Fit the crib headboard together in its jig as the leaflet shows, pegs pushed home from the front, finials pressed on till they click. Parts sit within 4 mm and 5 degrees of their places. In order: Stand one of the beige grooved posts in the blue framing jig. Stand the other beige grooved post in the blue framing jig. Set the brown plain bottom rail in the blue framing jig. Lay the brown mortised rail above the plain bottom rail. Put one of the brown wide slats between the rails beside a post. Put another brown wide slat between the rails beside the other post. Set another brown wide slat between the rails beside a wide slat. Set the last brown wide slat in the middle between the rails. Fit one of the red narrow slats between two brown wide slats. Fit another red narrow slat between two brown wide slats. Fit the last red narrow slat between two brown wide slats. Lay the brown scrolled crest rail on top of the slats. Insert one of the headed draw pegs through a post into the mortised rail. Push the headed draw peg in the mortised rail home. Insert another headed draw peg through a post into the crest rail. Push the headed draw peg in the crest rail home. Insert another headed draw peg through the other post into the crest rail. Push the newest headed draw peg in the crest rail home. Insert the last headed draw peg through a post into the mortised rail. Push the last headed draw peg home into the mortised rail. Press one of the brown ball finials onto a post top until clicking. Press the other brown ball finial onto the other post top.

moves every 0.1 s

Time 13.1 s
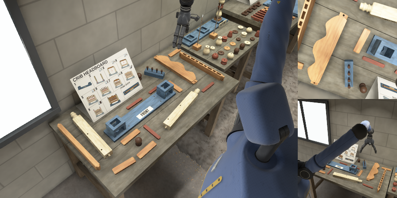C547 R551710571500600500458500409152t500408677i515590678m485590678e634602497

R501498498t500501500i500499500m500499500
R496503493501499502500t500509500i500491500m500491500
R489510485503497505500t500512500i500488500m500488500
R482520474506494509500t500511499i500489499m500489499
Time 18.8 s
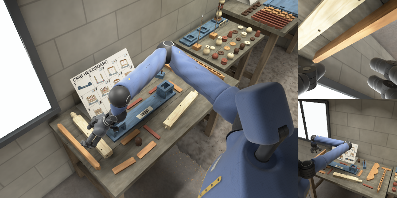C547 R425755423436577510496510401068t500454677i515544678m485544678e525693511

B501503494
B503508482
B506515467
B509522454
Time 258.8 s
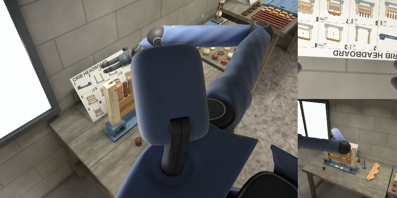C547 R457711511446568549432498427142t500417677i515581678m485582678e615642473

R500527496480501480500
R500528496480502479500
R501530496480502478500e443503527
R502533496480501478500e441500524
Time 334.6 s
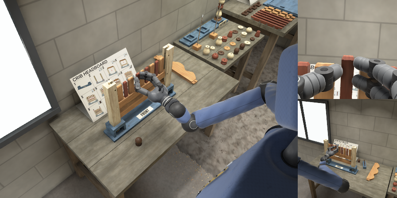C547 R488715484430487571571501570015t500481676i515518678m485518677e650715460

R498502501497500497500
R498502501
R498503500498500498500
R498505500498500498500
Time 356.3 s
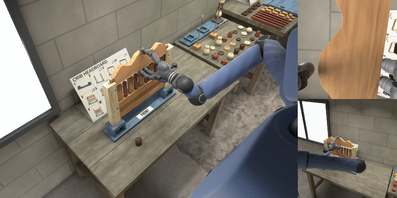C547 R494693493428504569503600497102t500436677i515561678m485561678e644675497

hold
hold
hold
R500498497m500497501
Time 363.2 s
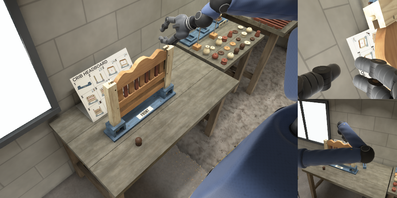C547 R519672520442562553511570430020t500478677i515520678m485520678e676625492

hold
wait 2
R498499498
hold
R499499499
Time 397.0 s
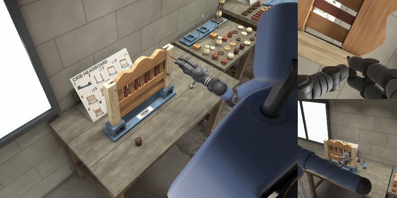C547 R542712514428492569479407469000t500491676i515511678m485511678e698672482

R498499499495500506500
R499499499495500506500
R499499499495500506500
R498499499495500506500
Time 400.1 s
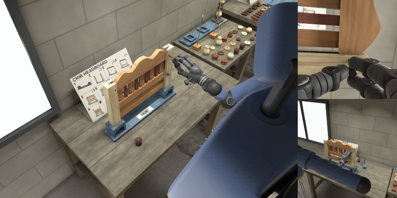C547 R538713517431491572506400493000t500491676i515511678m485511678e692677484

R493499504501500501500
R491499506
R491499507
R491498507500501500500
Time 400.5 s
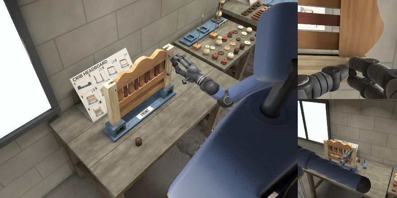C547 R535713520431489572507401492000t500491676i515511678m485511678e689679486

R492498506
R495498503
hold
hold
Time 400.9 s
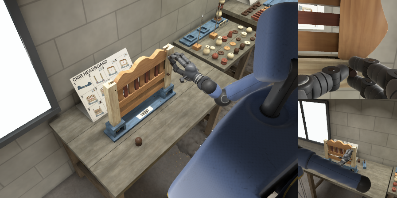C547 R533713522432489572507401492000t500491676i515511678m485511678e687679487

hold
R499499499
Rt500502499i500499499m500499499
R500499498t500496500i500503500m500503500
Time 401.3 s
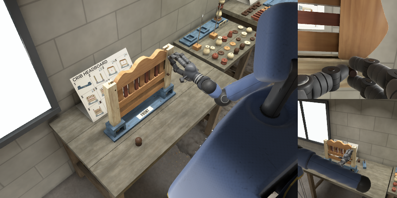C547 R533713522432489572507401492000t500491676i515511678m485511678e687679487

Rt500489500i500508500m500508500
Rt500488500i500509500m500509500
Ri500508500m500508500
Rt500496500i500504500
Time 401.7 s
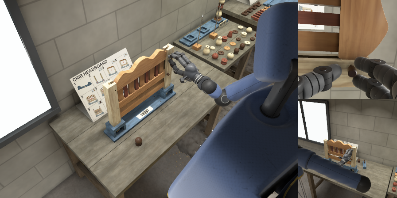C547 R533713522432489572507401492019t500479676i515520678m485520678e687679487

Ri500501500m500501500
hold
R503498495
R510498488
R513496485
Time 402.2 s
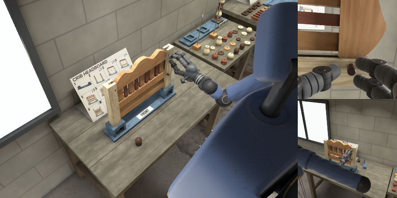C547 R535713520432490572507401493020t500478676i515521678m485521678e689679486

R511491487e510491496
R505485492
R500480497
R496482501
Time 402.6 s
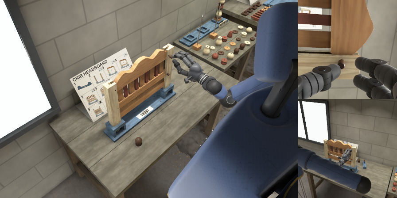C547 R538708517432490572507401493020t500478676i515521678m485520678e692676485

R493489505
R491495507
R492498507
R494499505
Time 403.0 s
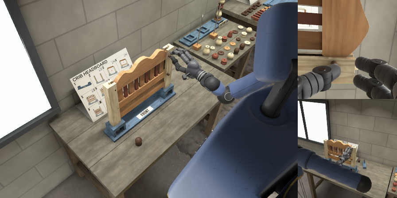C547 R535706520432489572507401492020t500478676i515521678m485520678e690676486

hold
hold
hold
Rt500498501
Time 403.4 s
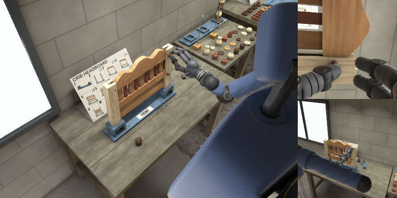C547 R534706521432490572507401493019t500479676i515521678m485520678e690676486

hold
hold
R500498497
R501498496
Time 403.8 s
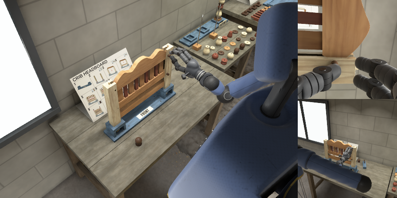C547 R535706520432490572507401493020t500478676i515521678m485520678e690675486

R502499496t500498501
R505499494t500499500
R509499489t500501500
R513499486501499499500t500501500
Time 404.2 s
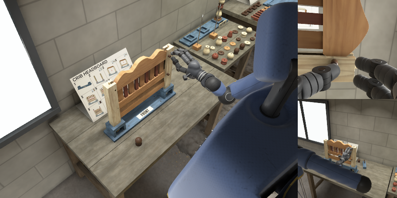C547 R537706518432490572507401493021t500477677i515521678m485520678e692675485

R516501488501498496500
R517505494501497491500
R515510505501496484500
R514513514502494479500
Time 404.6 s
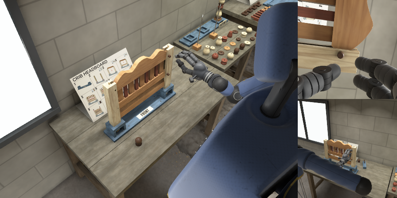C547 R543709517428497570495401491020t500478677i515521678m485520678e702667480

R515515519502492475500
R517517521501491472500
R517518522501491470500
R517518523501491470500
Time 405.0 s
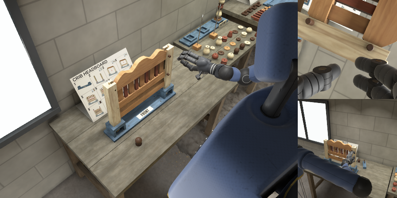C547 R549717525424522562461409484020t500478677i515521678m485520678e715651470

R516518523501491470500
R514518524501491470500
R510519527501491470500
R506520529501491471500
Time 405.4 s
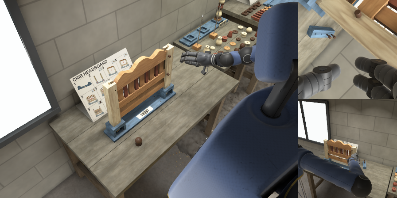C547 R555726536432550554430433474020t500478677i515521678m485520678e716646469

R501521532501492471500e470501531
R494523537500491471500e458501542
R482523544499488474500e446501549
R472524547497486478500
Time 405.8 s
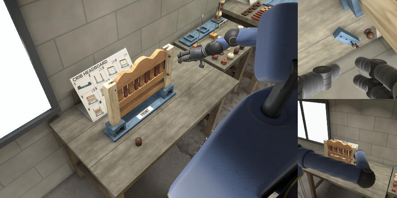C547 R553737552448572546415463461020t500478677i515521678m485520678e701647484

R465524544496486481500
R462523540496486482500
R461523534496484483500
R461522530494482484500
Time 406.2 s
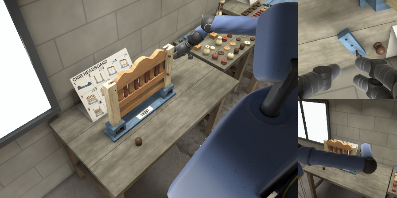C547 R538747569459585532419482444020t500478677i515521678m485520678e672649502

R464523524493481485500
R466521521493482486500
R470520518494482486500
R472517515495483487500
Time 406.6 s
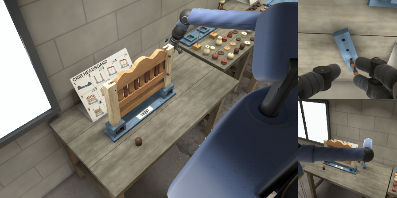C547 R524758578471595513434490425020t500478677i515521678m485520678e640649512

R474517512495484487500
R475515511495486488500
R477513510496487490500
R480513509496488490500
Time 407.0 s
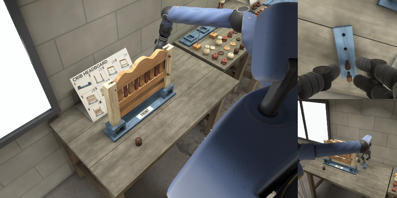C547 R515765583485599500450493413020t500478677i515521678m485520678e609648515

R482512509497488491500
R482511507497490492500
R487508506498492493500
R492503502
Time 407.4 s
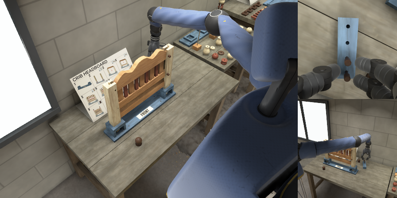C547 R508770586496600493463492407020t500478677i515521678m485520678e579651511

hold
hold
hold
hold
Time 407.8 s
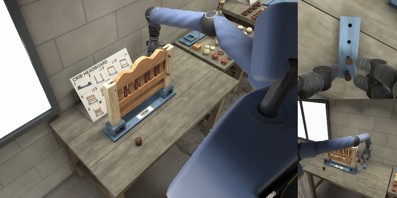C547 R508770587497600494464493407020t500478677i515521678m485520678e577651511

hold
R499499497
R500498496
hold
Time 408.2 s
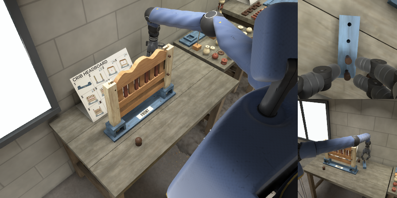C547 R507770586498600494464494407020t500478677i515521678m485520678e577651511

hold
hold
R501508498
R501517498
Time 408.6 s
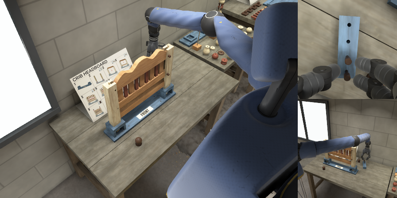C547 R507771586498600494464494407020t500478677i515521678m485520678e577652511

R501521498
R500518499
R500515498
R501510498
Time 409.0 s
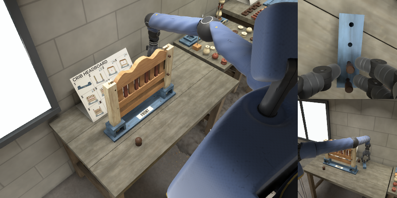C547 R507780587498600494464493407020t500478677i515521678m485520678e573658509

R501504497
hold
hold
Rt500505500i500496500m500496500
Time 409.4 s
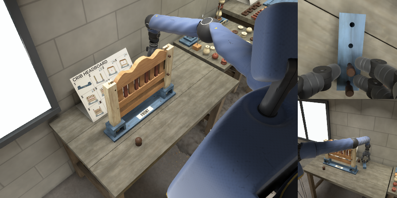C547 R507782587498600494464494407020t500478677i515521678m485520678e573659509

Rt500506500i500495500m500495500
Rt500506500m500495500
Rt500506500i500495500m500495500
Rt500506500i500495500m500495500
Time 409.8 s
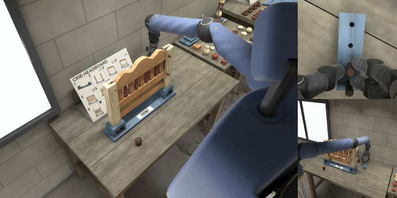C547 R507782587498600494464494407008t500485677i515516678m485515678e573659509

Rt500506500i500495500m500495500
Rt500505500i500495500m500495500
Rt500500499i500495500m500494500
Rt500502499i500497500m500498500
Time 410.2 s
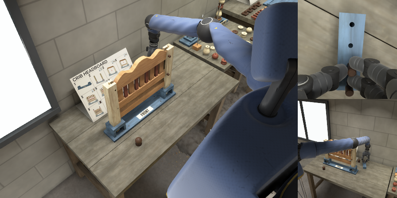C547 R507781587498600494464494407000t500489678i515511679m485511679e573659509

Rt500506497i500498498m500497498
R500497498t500507498
R500490498i500498498
R500482497
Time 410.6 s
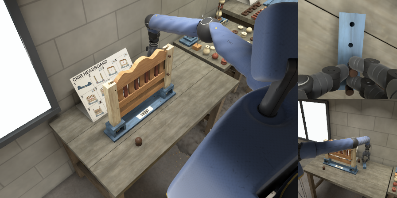C547 R507780587498600494464494407000t500491677i515511678m485510678e574658509

R501477497
R501476498
R501476498
R501476497
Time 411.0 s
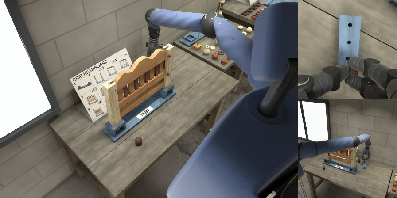C547 R507772587498600494464494407000t500491677i515512678m485510678e577652511

R500468494502500502500
R500460490504501505500e542475509
R502458486506502508500
R501459483507503510500
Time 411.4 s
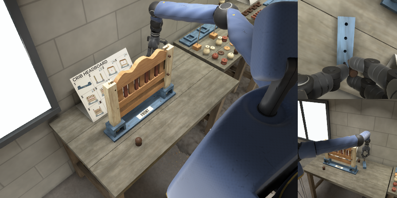C547 R507757584492600500463497407000t500491677i515512678m485510678e595642515

R499460481507503512500
R498456480508504513500
R498449477510504515500
R499443474512505517500
